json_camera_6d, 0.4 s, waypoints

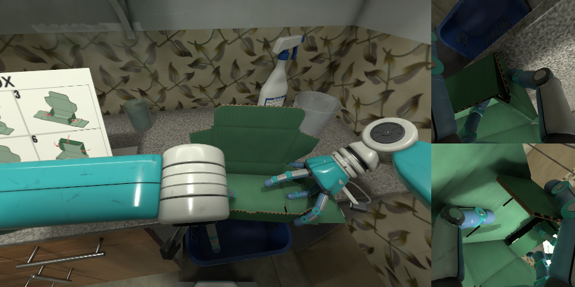R 167 119 387, -70 57 43, -71 -47 -52, 81, tips 0 -22 119, 65 0 122, 0 73 123, -72 0 121. L -17 130 362, 2 41 91, -98 20 -7, 36, tips 0 16 123, 90 0 114, 0 -33 123, -88 0 115. Base. Head 0 45. Camera 383, 0 -71 -71
{"right": {"position": [0.167, 0.119, 0.387], "rotation": [0.094, 0.671, -0.735, -0.710, -0.473, -0.522], "gripper": 0.081, "thumb": [0.000, -0.022, 0.119], "index": [0.065, 0.000, 0.122], "middle": [0.000, 0.073, 0.123], "ring": [-0.072, 0.000, 0.121]}, "left": {"position": [-0.017, 0.130, 0.362], "rotation": [0.214, 0.891, -0.401, -0.977, 0.204, -0.069], "gripper": 0.036, "thumb": [0.000, 0.016, 0.123], "index": [0.090, 0.000, 0.114], "middle": [0.000, -0.033, 0.123], "ring": [-0.088, 0.000, 0.115]}, "base": [0.000, 0.000, 0.000], "head": [0.001, 0.784]}

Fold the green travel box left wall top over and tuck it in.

{"right": {"position": [0.168, 0.125, 0.390], "rotation": [0.093, 0.663, -0.743, -0.707, -0.481, -0.518], "gripper": 0.105, "thumb": [0.000, -0.046, 0.124], "index": [0.055, 0.000, 0.123], "middle": [0.000, 0.073, 0.123], "ring": [-0.061, 0.000, 0.124]}, "left": {"position": [-0.017, 0.133, 0.360], "rotation": [0.235, 0.888, -0.395, -0.972, 0.216, -0.093], "gripper": 0.020, "thumb": [0.000, 0.003, 0.116], "index": [0.084, 0.000, 0.117], "middle": [0.000, -0.012, 0.116], "ring": [-0.084, 0.000, 0.118]}, "base": [0.000, 0.000, 0.000], "head": [0.001, 0.784]}
